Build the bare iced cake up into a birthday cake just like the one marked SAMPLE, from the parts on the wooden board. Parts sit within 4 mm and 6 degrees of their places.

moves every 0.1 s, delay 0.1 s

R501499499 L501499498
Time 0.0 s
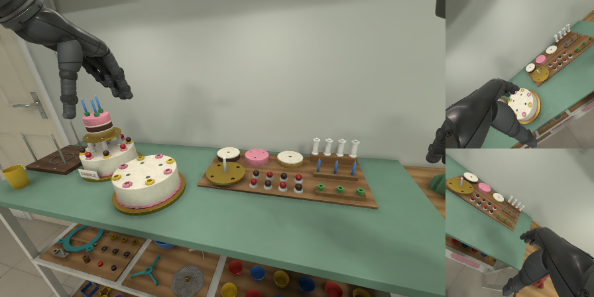C527 R561538298500600500536500593096t515488623i521606624m504606625r487607622l472604602e611516228 L445520343500600500464500407096t515512623i521394624m504394625r487393622l472396602e389524288 E522515

R501500499 L501500499
R501501499e501497499 Le498497498
Re501493497 Le495494496
Re501489495 Le493490494
R500500498e501487495 Le492489494
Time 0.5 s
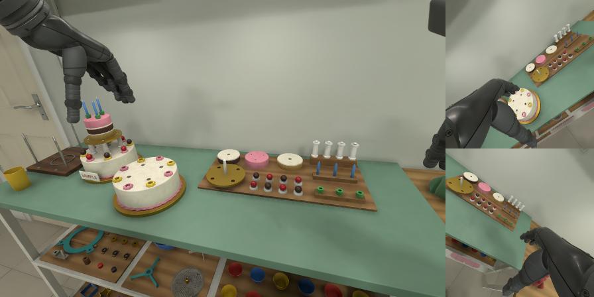C526 R562542300500600500536500593096t515488623i521606624m504606625r487607622l472604602e612517229 L446523345500600500464500407096t515512623i521394624m504394625r487393622l472396602e388526289 E522515

Re501487495 Le492488493
R501499499e501487496 Le493488493
Re501490496 L500499499e494490495
R501498499 Le496492496
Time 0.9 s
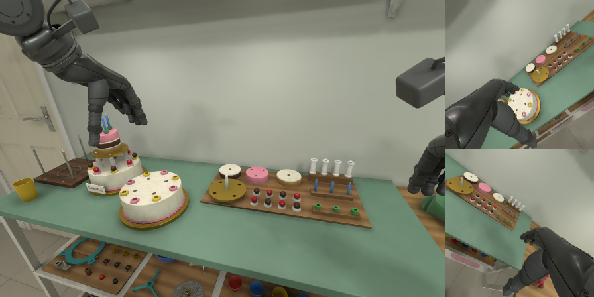C524 R564552306500600500537500593096t515488623i521606624m504606625r487607622l472604602e615521232 L448533351500600499463500407096t515512623i521394624m504394625r487393622l472396602e388531293 E522515

hold
hold
hold
hold
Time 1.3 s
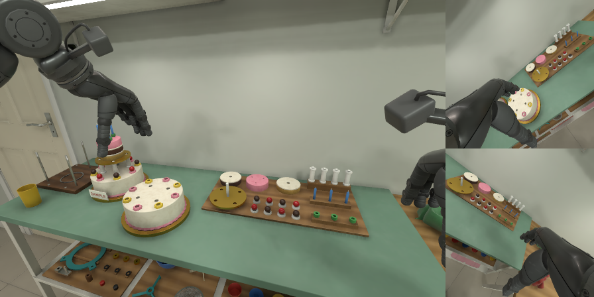C523 R565554307500600499537500593096t515488623i521606624m504606625r487607622l472604602e615523234 L449536353500600499463499407096t515512623i521394624m504394625r487393622l472396602e388532294 E522515

hold
R500499498
B501500501
B504503508
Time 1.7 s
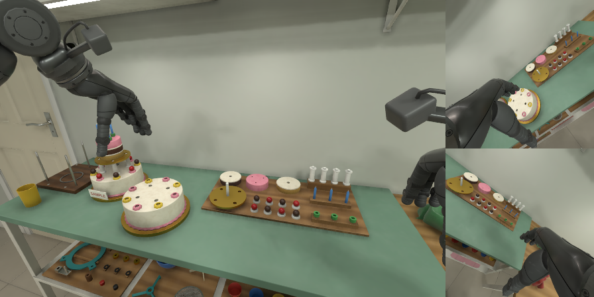C523 R565554307500600500537500593096t515488623i521606624m504606625r487607622l472604602e615523234 L449535353500600500463500407096t515512623i521394624m504394625r487393622l472396602e388532293 E522515

R501499499 B509507520
B515511533
B521515545
B526519555
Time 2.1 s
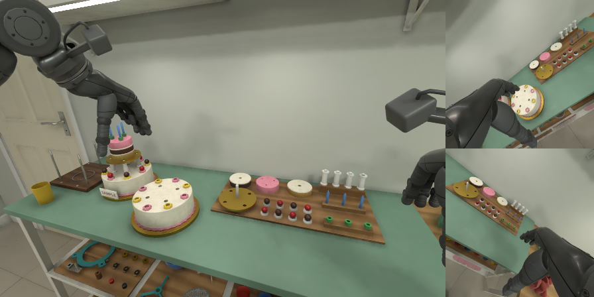C523 R565554307500600500537500593096t515488623i521606624m504606625r487607622l472604602e614523239 L449535353500600500463500407096t515512623i521394624m504394625r487393622l472396602e386532294 E522515

B529522563
B531524569
B533526573
B534527575
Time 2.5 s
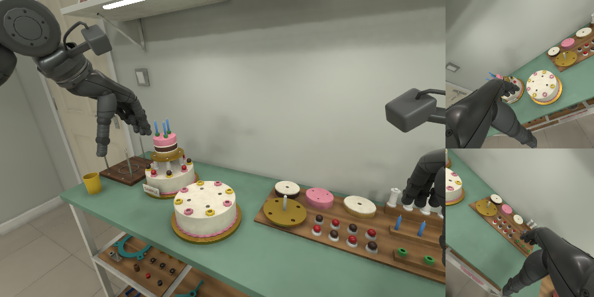C523 R565554307500600500537500593096t515488623i521606624m504606625r487607622l472604602e613523239 L449535353500600499463500407096t515512623i521394624m504394625r487393622l472396602e385532293 E522515

B534527575
B533526573
B531523568
B528521562
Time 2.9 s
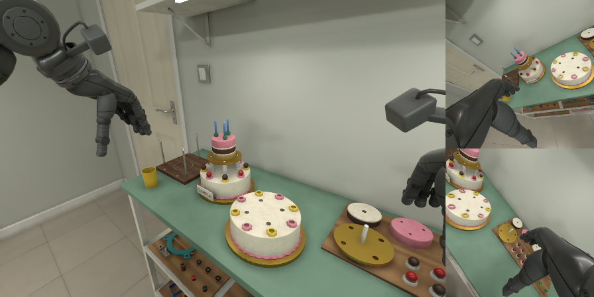C523 R565554307500600499537500593096t515488623i521606624m504606625r487607622l472604602e614523238 L449535352500600499463500407096t515512623i521394624m504394625r487393622l472396602e385532292 E522515

B524518553
B519514542
B514510530
B508506518
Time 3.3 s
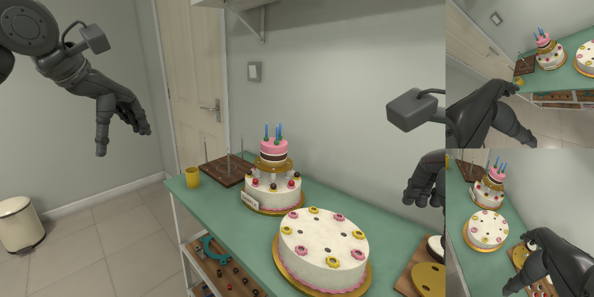C523 R565554306500600499537500593096t515488623i521606624m504606625r487607622l472604602e615523234 L449535352501600499463500407096t515512623i521394624m504394625r487393622l472396602e387532292 E522515

hold
hold
hold
hold
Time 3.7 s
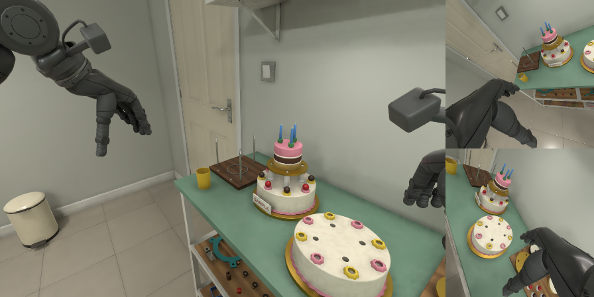C523 R565554306500600500537500593096t515488623i521606624m504606625r487607622l472604602e615523233 L449535352500600500463500407096t515512623i521394624m504394625r487393622l472396602e388532293 E522515

hold
hold
hold
hold
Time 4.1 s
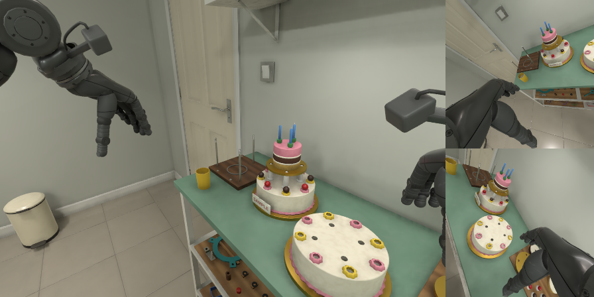C523 R565554307500600500537500593096t515488623i521606624m504606625r487607622l472604602e615523233 L449535353500600499463500407096t515512623i521394624m504394625r487393622l472396602e388532293 E522515

R501499498 L501498498
E489503
E465509
E432517
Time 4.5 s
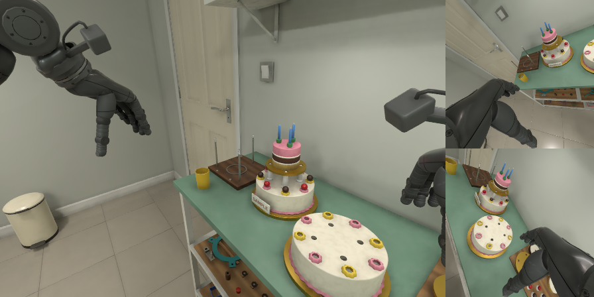C523 R563554309500600500534500594096t515488623i521606624m504606625r487607622l472604602e615523236 L446535352500600500466500406096t515512623i521394624m504394625r487393622l472396602e386532291 E520516

E400526
E376532
E365535
E367534
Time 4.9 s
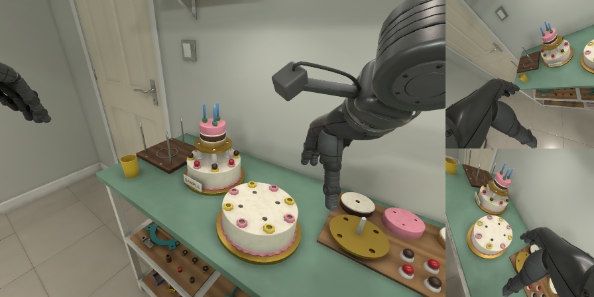C530 R523551328500600500492500600096t515488623i521606624m504606625r487607622l472604602e601520284 L399532319500600500508500400096t515512623i521394624m504394625r487393622l472396602e370529239 E496522

E384529
E414522
E450513
hold
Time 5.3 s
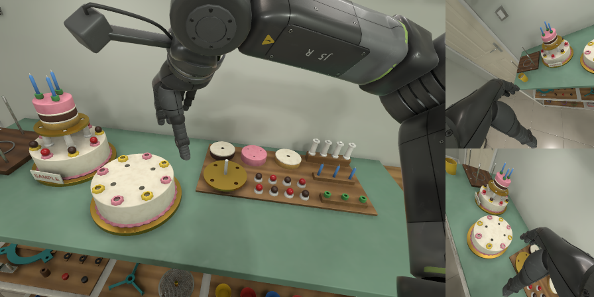C536 R474549329500600500447500585096t515488623i521606624m504606625r487607622l472604602e563518325 L368530263501600500553500415096t515512623i521394624m504394625r487393622l472396602e379527179 E468529

hold
hold
hold
hold
hold
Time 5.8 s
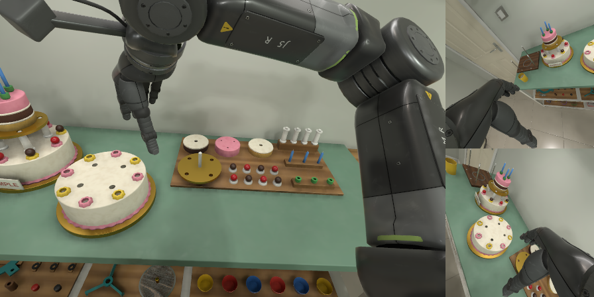C536 R469549328500600500443500582096t515488623i521606624m504606625r487607622l472604602e558518328 L366530257501600500557500418096t515512623i521394624m504394625r487393622l472396602e382527173 E465530

hold
Ri499500500m500491500r500498500
Ri497500500m500470494r500475500l501490505
Ri495500500m501448474r501445484l504460505
Ri495500500m502451454r502442458l507438483
Rm502472458r502465448l506450456
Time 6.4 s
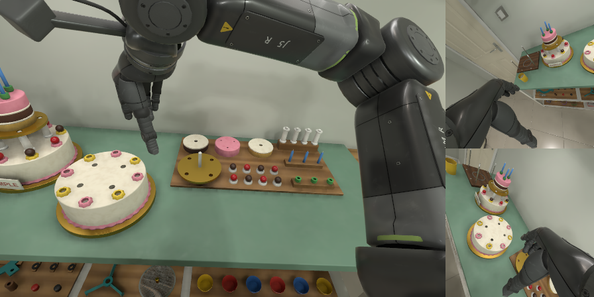C536 R469549328500600500443500582075t515488623i516605624m505552598r489550603l476560605e558518328 L366530257501600500557500418096t515512623i521394624m504394625r487393622l472396602e382527173 E465530

Rm501492477r501489468l503478457
Rl500499478
Rm500500498r501500498l500501494
Rr501500498l501500498
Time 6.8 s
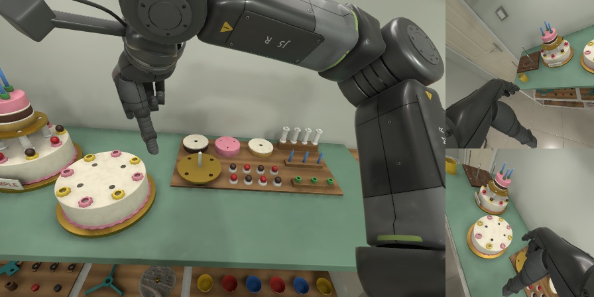C536 R469549328500600500443500582072t515488623i515605624m506544574r490540569l479538562e558518328 L366530257501600500557500418096t515512623i521394624m504394625r487393622l472396602e382527173 E465530

Rr500500498l501500498
Rr500500498
Rr500500498l500500498
Rr500500498
Rl500500499
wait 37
R503487501500501500500t500502501i500492502
R508479504500502500500t500507502i500487502
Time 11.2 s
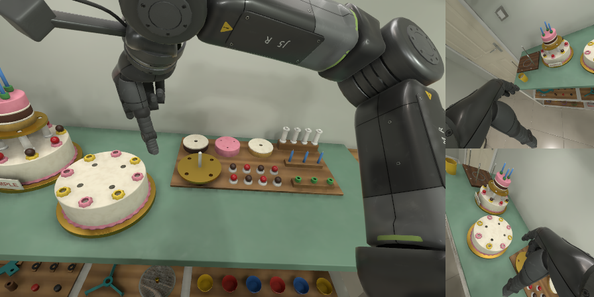C536 R469549328500600500443500582072t515488623i515605624m506544574r490540567l479539560e558517328 L366530257501600500557500418096t515512623i521394624m504394625r487393622l472396602e382527173 E465530

R523494515500505500500t500512501i500484501
R539520527500508500500t500513501i500488500
R549538535500511500500i500490500
R550541536500512501500i500488500e547532499
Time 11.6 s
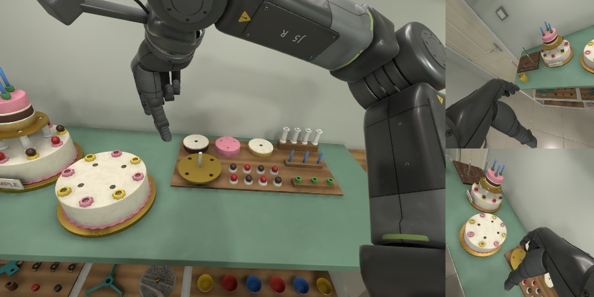C536 R479550335500600500450500587048t515502626i515587625m506544574r490540567l479539560e570524329 L366530257501600500557500418096t515512623i521394624m504394625r487393622l472396602e382527174 E465530

R550542535500513500500t500504499i500489500e545531495
R550541535500514500500t500508499i500489500e542532492
R549541534500515500500t500509500i500495500e539532490
R550542535500515500500t500509500i500496500e536531487
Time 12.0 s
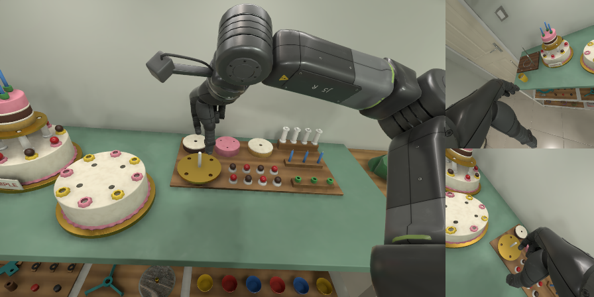C536 R498567349500600499467500594034t515509625i515573626m506544574r490540567l479539560e587537326 L366530257501600500557500418096t515512623i521394624m504394625r487393622l472396602e381527173 E465530

R550542535501515499500t500510500e534529485
R549541535501514499500t500510500i500498500e531527484
R549540535501513500500t500503499i500494499r500501499e528524482
R550541536500513500500t501512497i502484496m500500498r500500498l500501498
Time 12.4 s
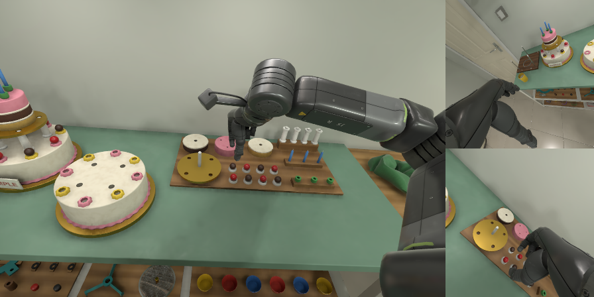C537 R518584364500600500486500599021t515521625i515570626m506544574r490540567l479539560e600547319 L366530257501600500557500418096t515512623i521394624m504394625r487393622l472396602e381527173 E465530

R548541534500511500500t500501500i500499500m500500501r500501500l500501500
R544538531501509500500t500508499i500496499m500500499r500500499l500500499
R533531523501506500500t499498501i498509502m500500501r500500501l500500501
R520523514i499506501
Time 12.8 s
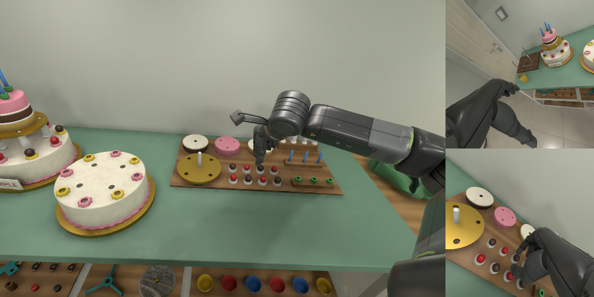C536 R536600377500600500501500600011t515527624i516563624m506544573r490540565l479539559e606554313 L366530257500600500557500418096t515512623i521394624m504394625r487393622l472396602e381527173 E465530

R509512506
R502503501
hold
hold
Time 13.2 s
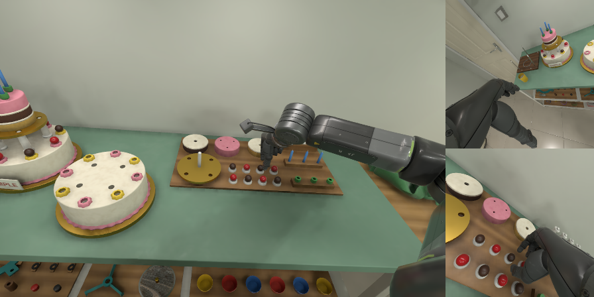C536 R540605380500600500502500600017t515524624i515569625m506544574r490540566l479539560e607555313 L366530257500600500557500418096t515512623i521394624m504394625r487393622l472396602e381527173 E465530

hold
hold
R500498499
R499497499
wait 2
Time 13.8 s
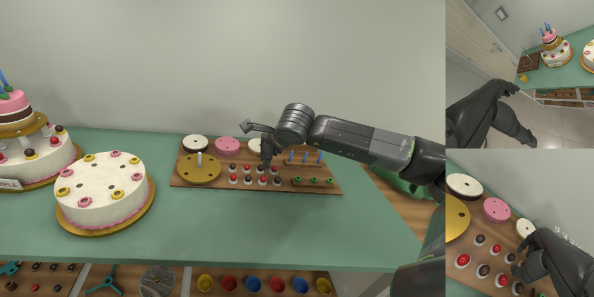C536 R539605379500600500502500600017t515524624i515569625m506544574r490540566l479539560e607554313 L366530257500600500557500418096t515512623i521394624m504394625r487393622l472396602e381527173 E465530

hold
R499507502
R498514504500501500500t500502500i500498500
R498517504t500504499i500495499m500500499r500500499l500500499
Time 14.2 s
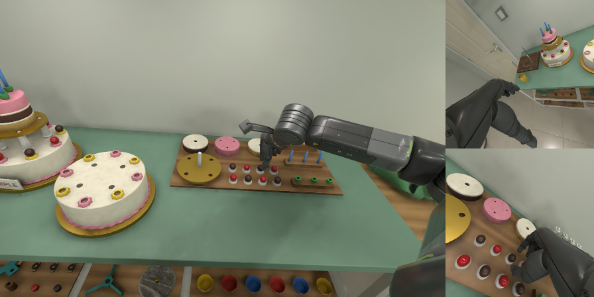C536 R539607380500600500502500600017t515525624i515569626m506544574r490540566l479539560e606555314 L366530257500600500557500418096t515512623i521394624m504394625r487393622l472396602e381527173 E465530

R499514502t500502500i500498500m500500501r499500500l500499500
R500509500t500504500i500495500m500500501
hold
R500500499t500503500i500495500l501500500
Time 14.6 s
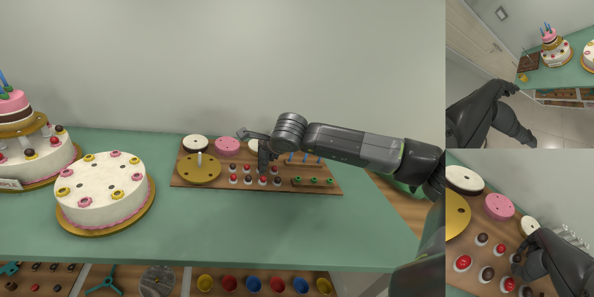C536 R539612381500600500503500600010t515529624i515564625m506544575r489540566l478539560e606555314 L366530257500600500557500418096t515512623i521394624m504394625r487393622l472396602e381527173 E465530

Rt500503500i500499500r501500500
Rt500501501
Rt500502499i501494498m500500499r500500499
Rt500505498i501491497m500500497r500500497l500500498
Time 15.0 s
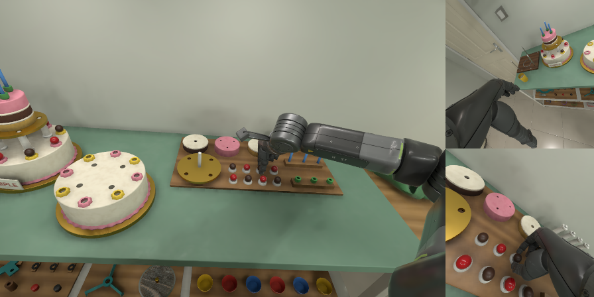C536 R539612381500600500503500600009t515530625i515563625m506544575r490540566l479539560e605555314 L366530257500600500557500418096t515512623i521394624m504394625r487393622l472396602e381527173 E465530

Rt501506498i501492498
Rt501507499m500500497r500500497l501500497
R501492499m500500497r500500497
R501479499500499500500t501507498m500500497r500500497l501501497
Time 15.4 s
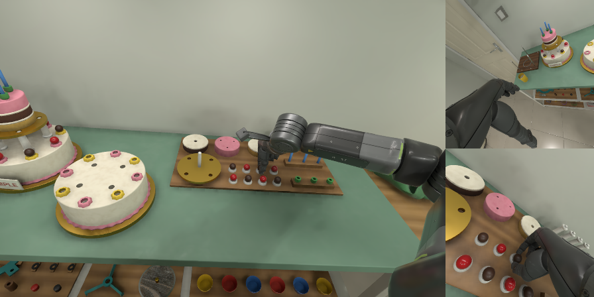C536 R539611381500600500503500600008t515530624i515562625m506544571r490540562l479539556e606555314 L366530257500600500557500418096t515512623i521394624m504394625r487393622l472396602e381527173 E465530

R494465499500497500500m500500497r500500497
R482454497500495500500
R464457494500494500500m500500497r500501498l500501498e481484518
R445472491500493500500e470479527
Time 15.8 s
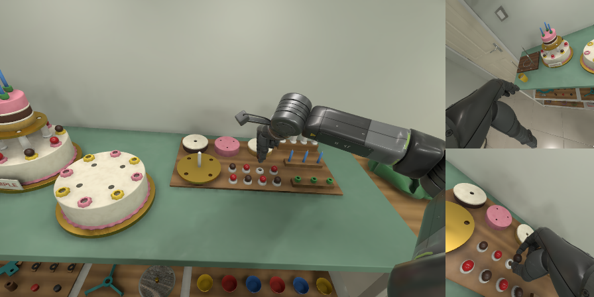C536 R532596380500600500497500600008t515530624i515562625m507544567r490540559l479540554e602552317 L366530257500600500557500418096t515512623i521394624m504394625r487393622l472396602e381527173 E465530

R432485490500491500500m500500497
R429492489500490499500r499501499l500501499
R428492489500490500500
R429492488500490500500
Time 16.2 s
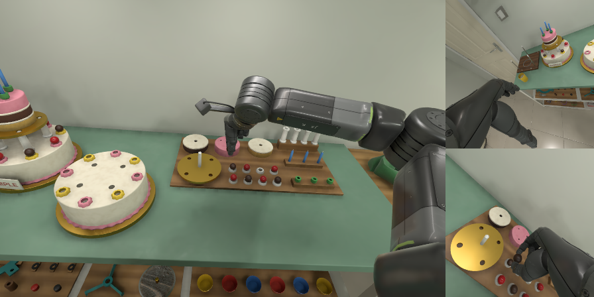C537 R505591376500600500484500599008t515530624i515562625m507544565r490541558l479541552e585544328 L366530257500600500557500418096t515512623i521394624m504394625r487393622l472396602e382527173 E465530

R429492488500489501500e445484520
R429492488500489501500
R430492489501489501500
R430492488500489500500
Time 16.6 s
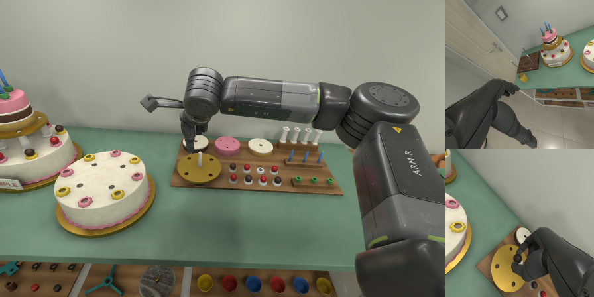C536 R476589371500600500470500595008t515530624i515562625m507544565r490541558l479541552e563539335 L366530257500600500557500418096t515512623i521394624m504394625r487393622l472396602e382527173 E465530

R429492488500490500500
R429492489500490501500
R430492489501491501500
R431492489501492501500
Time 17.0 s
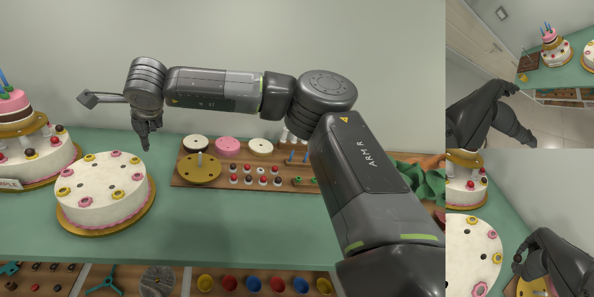C536 R448586367501600499457501590008t515530624i515562625m507544565r490541558l479541552e538537336 L366530257500600500557500418096t515512623i521394624m504394625r487393622l472396602e382527173 E465530

R431493489501493501500
R434496490501493501500
R448503492
R470512495500498501500
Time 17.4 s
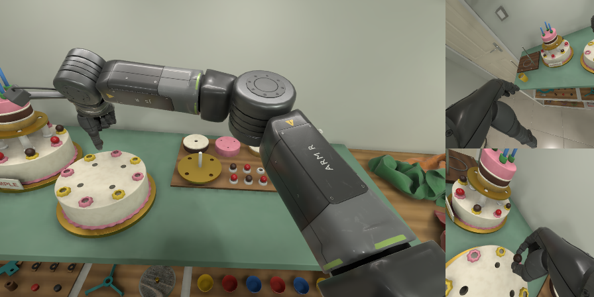C536 R422585363501600500449501586008t515530624i515562625m507544565r490541558l479541552e513539329 L367530257501600500557500418096t515512623i521394624m504394625r487393622l472396602e382527173 E465530

R489515499
hold
R502501501501500501500
hold
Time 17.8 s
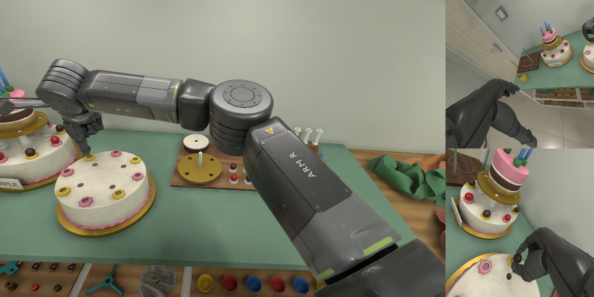C537 R418589363500600500449500586008t515530624i515562625m507544565r490541558l479541552e510541328 L367530257500600500557500418096t515512623i521394624m504394625r487393622l472396602e382527173 E465530

hold
hold
hold
R502499500
hold
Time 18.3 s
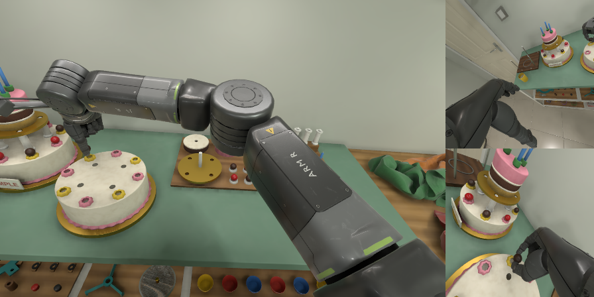C536 R418589363500600500449500586008t515530624i515562625m507544565r490541558l479541552e510541328 L367530257501600500557500418096t515512623i521394624m504394625r487393622l472396602e382527173 E465530

R503499500
hold
R503499500
hold
hold
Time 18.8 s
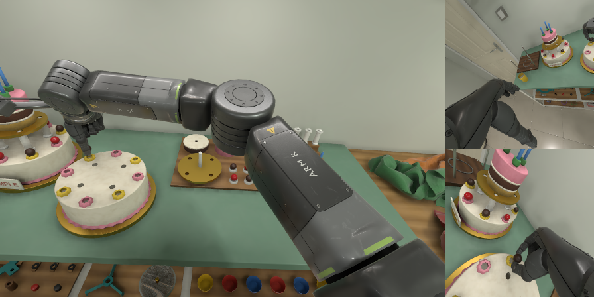C536 R419589363500600500449500586008t515530624i515562625m507544565r490541558l479541552e511541328 L367530257501600500557500418096t515512623i521394624m504394625r487393622l472396602e382527173 E465530

hold
R501506499
R500512499t501505499i501495499r500501499
R500511500t500502500i500498500r500501500
R500504500t500499500i500501500r500499500
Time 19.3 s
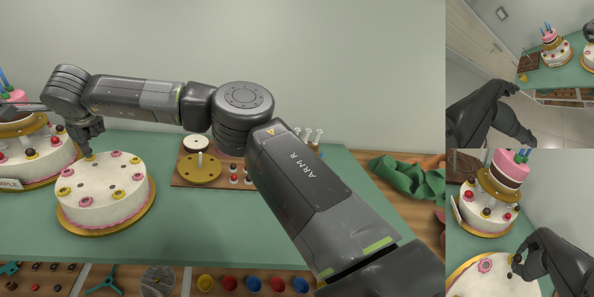C536 R419592363500600500449500586008t515530624i516562625m507544565r490542557l479541552e510543329 L367530257501600500557500418096t515512623i521394624m504394625r487393622l472396602e382527173 E465530

Rt500499500r500499500
Rt500498500i500502500
R502499500t500498500i500502500
Rt500496500i500504500
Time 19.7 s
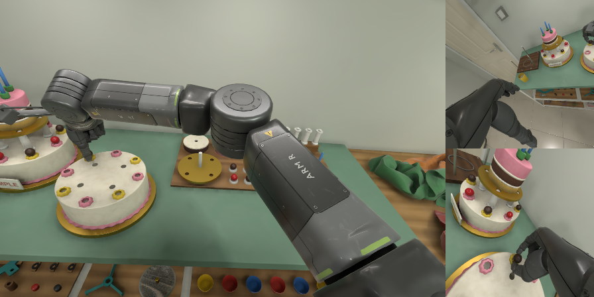C536 R418593363500600500449500586011t515528624i515564626m507544564r490541558l479541552e510543329 L367530257501600500557500418096t515512623i521394624m504394625r487393622l472396602e382527173 E465530

Rt500497500i500504500m500500502r500500502l500498502
Rm500498504r500499506l501498503
R501498499i500502500m500499507l500499505
R502487499m500500506r500500504
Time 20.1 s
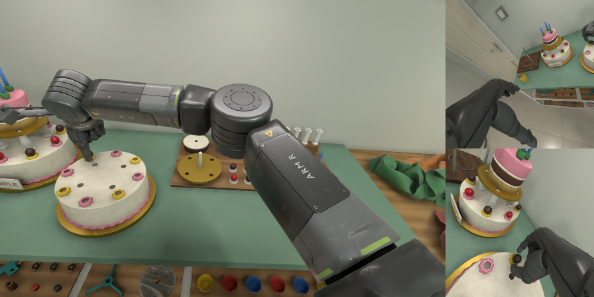C536 R419593363500600500449500586016t515525624i515568626m507543568r490540562l479539555e510543329 L367530257501600500557500418096t515512623i521394624m504394625r487393622l472396602e382527173 E465530

R504475500500501500500t500499500i500501500m500500502r500500502l500500504
R523475501500503500500m500500502r500500502l500500502
R547485501500505500500m500500502r500500502
R566496503500507500500l501500501e559488519
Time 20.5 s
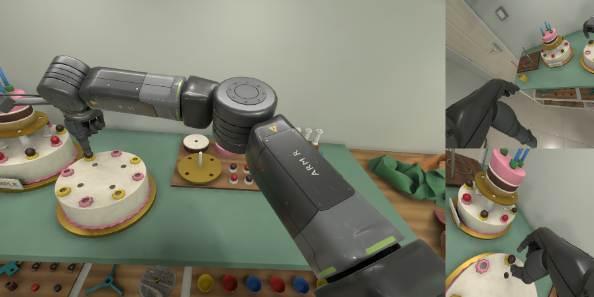C536 R424586363500600500451500587017t515524624i515570626m507543572r490540565l478539559e519538331 L367530257501600500557500418096t515512623i521394624m504394625r487393622l472396602e382527173 E465530

R573502504500508500500
R574506503499509500500m500501501
R573507502499509500500
R574507502499510499500
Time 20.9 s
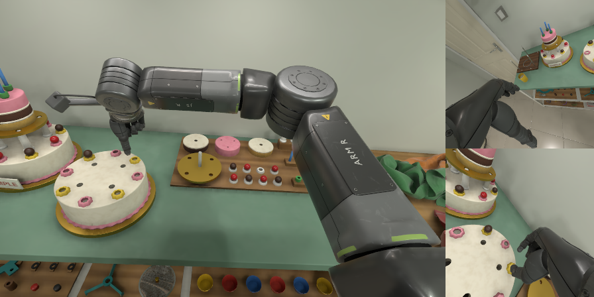C537 R451587364499600500461499592017t515524624i515570626m507543574r490540566l479539560e544536336 L367530257501600500557500418096t515512623i521394624m504394625r487393622l472396602e382527173 E465530

R574507503500510499500
R574507503500510499500
R575507503499510499500
R574507503499510500500e561510484
